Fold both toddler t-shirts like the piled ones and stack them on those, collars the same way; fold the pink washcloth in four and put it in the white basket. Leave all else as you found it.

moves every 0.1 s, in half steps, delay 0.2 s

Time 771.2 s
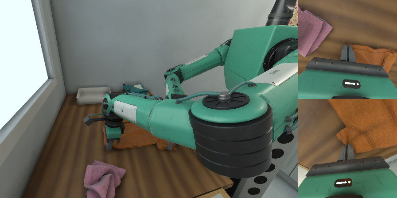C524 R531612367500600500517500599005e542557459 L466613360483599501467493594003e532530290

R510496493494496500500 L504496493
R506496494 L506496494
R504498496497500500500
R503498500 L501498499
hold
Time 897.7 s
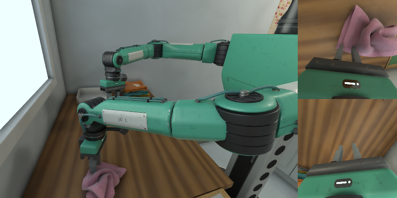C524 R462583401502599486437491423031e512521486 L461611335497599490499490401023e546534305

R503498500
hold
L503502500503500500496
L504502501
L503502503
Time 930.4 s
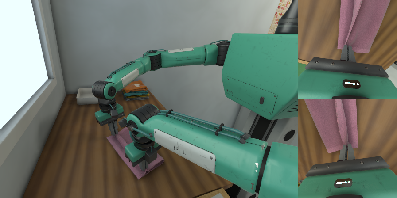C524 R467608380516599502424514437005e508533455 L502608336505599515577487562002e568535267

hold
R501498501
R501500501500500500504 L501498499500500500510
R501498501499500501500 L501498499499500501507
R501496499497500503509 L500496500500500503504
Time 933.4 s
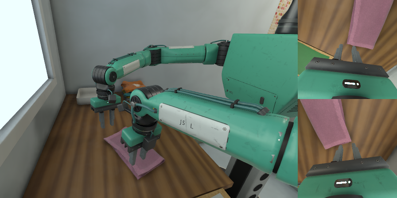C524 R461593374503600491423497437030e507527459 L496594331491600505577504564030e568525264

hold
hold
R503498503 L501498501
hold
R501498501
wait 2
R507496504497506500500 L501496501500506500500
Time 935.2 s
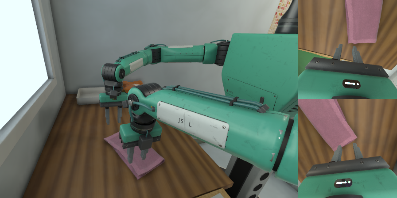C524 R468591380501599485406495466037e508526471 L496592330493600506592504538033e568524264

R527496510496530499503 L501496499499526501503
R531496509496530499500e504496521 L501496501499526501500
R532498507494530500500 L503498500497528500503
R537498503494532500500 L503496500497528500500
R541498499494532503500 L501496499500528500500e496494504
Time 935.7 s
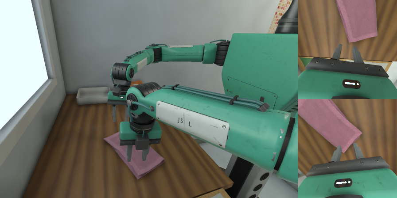C524 R475591382497598481400495493040e510526479 L496592330494600506599505515037e568524265

R545498492494532503500 L503498500500528500500
R548500489494534503500 L503498500499530501500
R550502485494534503500 L501498501499530501500
R550502479494534503500 L501498501499530501503
R551502475494534503500 L503498500499528501500
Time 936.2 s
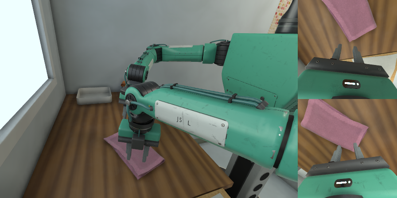C524 R486591380488597478403494523040e511527482 L496591330496600506599505489037e567523265

R550502473494534503500 L503500500499526501500
R548502472494534503500e493506473 L504502501501526501500
R544502471494532503500 L504504504501526501500
R538502471494530503500 L504504504500526503500
R536504471494526503500 L503506506500524503500
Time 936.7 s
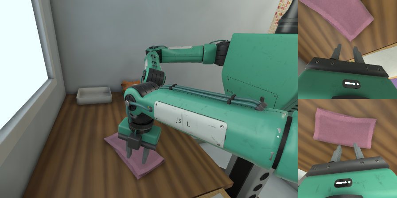C524 R500592372478595478416493554040e510529477 L496592330496600507592506462040e567523265

R533506471497520503500 L504508507500524503500
R531506469500518503497 L506510509501524501500
R530506468500516503500 L507510507501522501500e494500506
R529508466500514503500 L507510507500522503500e496500504
R527508465500512503500 L507510507500520503500
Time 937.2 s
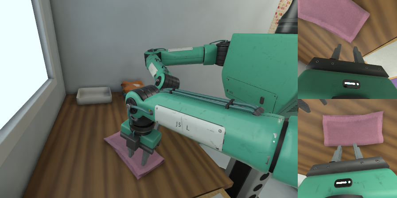C524 R507594364472594481427492568037e508533466 L497595332496600509582508444040e567525265

R526508466500512503500 L507512510501520501500
R523508466500512503500 L506510509501518501500
R521508468499510501497e502510453 L506508509500518503500
R520508469499510501500e502506456 L504508507500516503500
R519508470499510501500 L506508509499516501500
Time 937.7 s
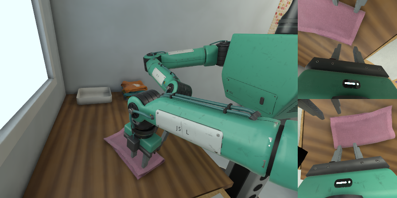C524 R513597355469594484434491575034e508537454 L498598334496599510572510431040e567526265

R517508472500508503500 L506508506500514500500
R513506476500506503500 L506508506500512500500
R509502486500504500500
hold
hold
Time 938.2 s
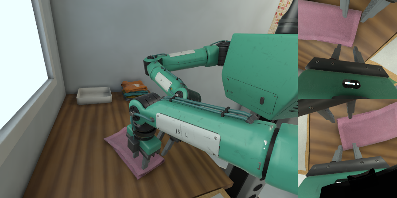C524 R516599348467593486440490579034e509539445 L499600335497599510564510423040e567527266

hold
hold
L501498501
hold
L501498501
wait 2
R501504501 L500504500
R500510503499500501500 L499510501
R499516504497498500500 L499516501499502499500
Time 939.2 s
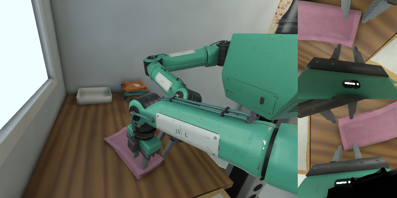C524 R516599348467593486440491579034e509539445 L499600335497599510564510424040e567527266

R500518506496498501500 L499516501
R500520506496498501500 L497518503497500500500
R501520504496498499500 L497520503496500499500
R499520504496498499500 L499520501
R499520504 L499518501499500499500
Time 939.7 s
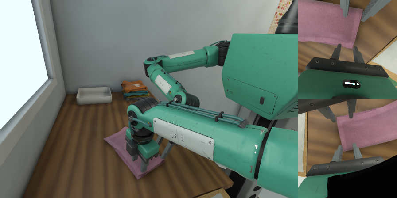C524 R516604349467593483439492579034e510542447 L498605335498600508563508423040e565530268

R500516503497500500500 L499514501499500499500
R500512503497500500500 L499512501
R500506503 L500506503
hold
hold
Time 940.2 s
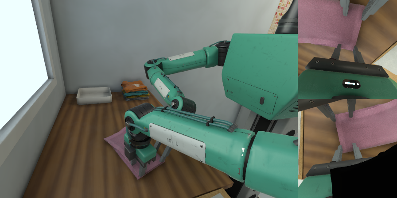C524 R515608350468593481438495579034e510545450 L497610335499600507563506423040e564532270

hold
R501500501
R500502500 L501502501
R500502500 L501504501
R500502500 L501504501
R500504500 L501504501499500501497
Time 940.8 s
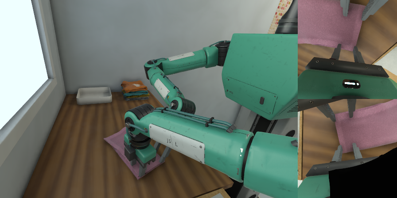C524 R515609350468593481438495579034e510545449 L497610335499600507563506423040e564532270

R500504500 L501506501499500501509
R500504500 L501506501
L501504501
R500502500499500501495 L501506501500500500495
R499502501
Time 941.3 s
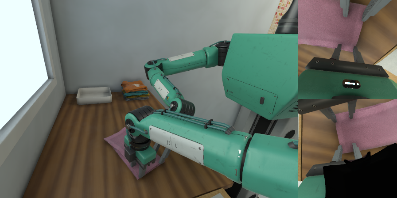C524 R515610349468593480438495579034e511546449 L497612336498600506563506423039e564533270

R499504504500500500496 L500502503500500500494
L499504504
R499504504500500500495 L499504504500500500495
hold
R499504504501500501496 L500504503500500500494
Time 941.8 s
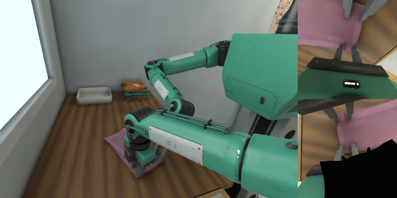C524 R515610350468592480438495579021e511546450 L497612336498600506563506423025e564533271

L499504504
R497504503500500500495 L499504504500500500494
hold
R499504504501500499495 L501504504500500500495
R499504504 L500504506
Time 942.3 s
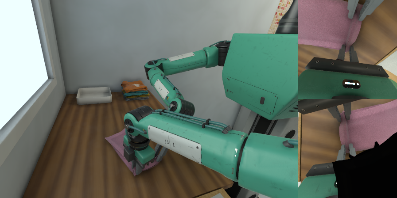C524 R514610350467592480438495578013e511546450 L496612336499600506563506423015e563533272

R499504504500500500497 L499504504500500500494
R497504506
L500504503500500500495
R497506506 L499504504500500500495
L499504504500500500495
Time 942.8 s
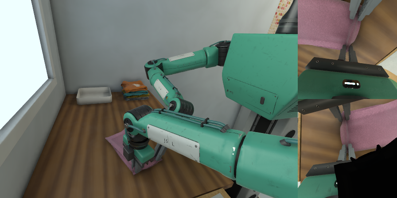C524 R514610350467592480438495578008e511546451 L496612337499600506563506423009e563533272

R499504504
hold
L501504501
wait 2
R499502504 L500500503500498500500
R499498504503500500500 L500496503
R497492506503498500500 L499490504501496499500
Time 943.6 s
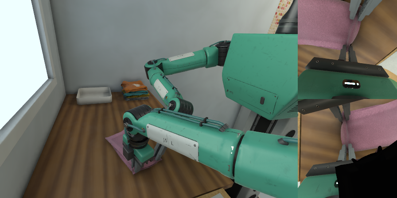C524 R514610350468592480438495578008e511546451 L496612337499600506563506423009e563533272

R496486507 L499486504
R494478508 L497480508497496500500
R493472510497500500500 L494474511
R490466515 L490468515
R484464521497498500500 L486464520497500503500
